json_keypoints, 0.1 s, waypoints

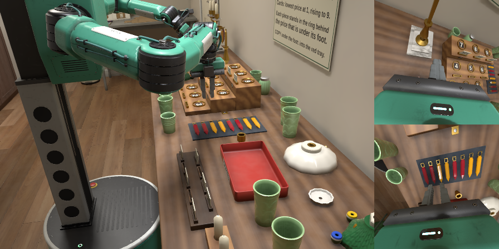R 489 -220 904, 1 0 -100, 100 -1 1, 18. L 562 356 945, 66 -26 -70, -8 -96 27, 0. Base. Camera 304 -1229 1313, 9 89 -46, 99 -14 -6
{"right": {"points": [487.4, -220.6, 1023.7, 470.0, -220.0, 903.5, 507.6, -220.6, 903.9]}, "left": {"points": [482.0, 386.8, 1029.3, 560.8, 346.4, 947.6, 562.4, 365.6, 942.2]}, "base": [0.0, 0.0, 0.000]}

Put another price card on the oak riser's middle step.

{"right": {"points": [452.0, -318.9, 1016.2, 432.8, -318.3, 896.3, 470.4, -318.6, 896.2]}, "left": {"points": [482.6, 385.8, 1030.2, 560.8, 345.7, 947.8, 562.5, 365.3, 942.4]}, "base": [-0.3, 0.2, 0.000]}
